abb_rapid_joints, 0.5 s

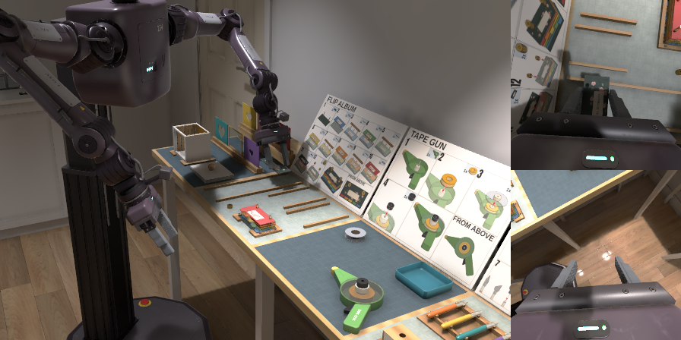R joints 24 110 -69 119 -14 1 -98, 371 -432 145, 47 17 -87, 35 -94 0, 71. L joints 75 75 -112 113 -31 -12 -105, 429 265 76, 32 -28 -91, -67 -75 -1, 49. Torso joints 819. Camera 899 -1435 771, -29 88 -38, 95 31 0
T_ROB_R: MoveAbsJ [24.3,109.7,-69.0,119.5,-14.2,1.1,-98.3], vmax, fine, tool0;
T_ROB_R: g_MoveTo 71.2;
T_ROB_L: MoveAbsJ [75.0,74.9,-112.5,112.6,-31.0,-12.4,-105.1], vmax, fine, tool0;
T_ROB_L: g_MoveTo 49.4;
Set_torso [819.1];

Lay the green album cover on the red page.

T_ROB_R: MoveAbsJ [24.3,109.6,-69.1,119.3,-14.2,1.1,-98.4], vmax, fine, tool0;
T_ROB_L: MoveAbsJ [75.2,60.3,-110.9,115.2,-33.2,-22.2,-92.2], vmax, fine, tool0;
T_ROB_L: g_MoveTo 46.5;
Set_torso [820.1];
